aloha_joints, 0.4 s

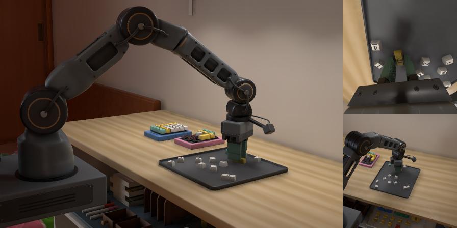R joints 19 42 85 0 53 48, 558 -175 26, 0 1 -100, -92 -39 0, 24. Torso joints 375. Base. Camera -307 -1103 407, 55 81 -21, 83 -56 2
[0.340, 0.735, 1.477, 0.006, 0.931, 0.831, 0.26, 0.375, 0.000, 0.000, 0.000]

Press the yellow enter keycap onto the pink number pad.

[0.340, 0.746, 1.479, 0.006, 0.918, 0.830, 0.26, 0.375, 0.000, 0.000, 0.000]
